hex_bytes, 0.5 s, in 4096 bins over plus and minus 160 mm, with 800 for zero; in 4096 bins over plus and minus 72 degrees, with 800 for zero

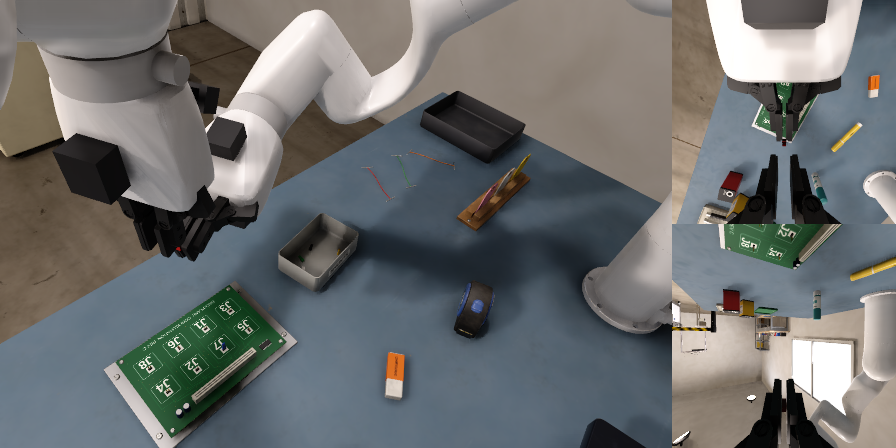R -121 361 315, -30 26 -92, 95 0 -31, 4. L -134 305 275, 0 100 0, 95 0 -31, 12. Camera 572, 7 72 69, 100 -9 0

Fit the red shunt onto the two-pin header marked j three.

7F27F883C8027FE804FFB7FA7FE81D800800800DD7
